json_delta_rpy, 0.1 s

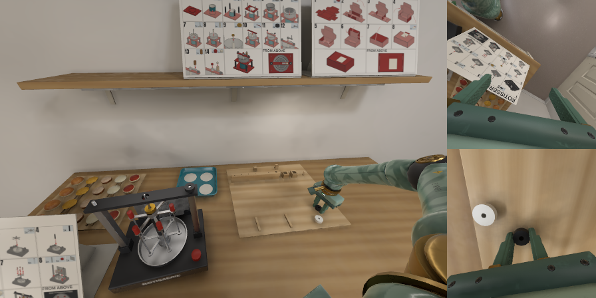R 314 -630 921, 0 0 -100, 100 -6 0, 28. L 449 601 1352, 0 0 -100, -1 100 0, 110. Base. Head -25 34. Camera 107 -37 1543, 76 -35 -55, -42 -91 0

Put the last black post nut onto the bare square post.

{"right": {"position": {"x": -0.3, "y": 1.3, "z": 11.0}, "grip": 0.16}}
